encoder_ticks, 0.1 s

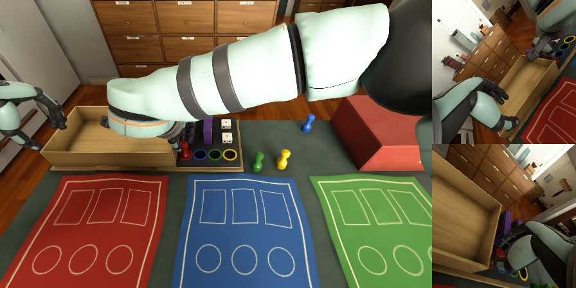R joints 135 21 -102 85 -127 95 -95, 572 80 62, 0 0 -100, 94 -35 0, 19, tips 13 21 104, 18 53 106, 3 53 105. L joints 64 98 -15 129 116 -92 73, 493 278 171, 0 0 -100, -98 17 0, 35, tips 12 -15 104, 18 -63 106, 3 -63 105. Torso joints 93. Base. Head 0 28. Camera 267 2 401, 66 0 -75, 0 -100 0
3583,2290,891,3014,604,3127,963,19,13,21,104,18,53,106,3,53,105,2776,3168,1877,3511,3363,998,2881,35,12,-15,104,18,-63,106,3,-63,105,93,0,0,2048,2049,2366

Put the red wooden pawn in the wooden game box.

3583,2290,891,3014,604,3127,963,28,13,18,104,18,59,106,3,59,105,2776,3168,1877,3511,3363,998,2881,35,12,-15,104,18,-64,106,3,-62,105,93,0,0,2048,2049,2366
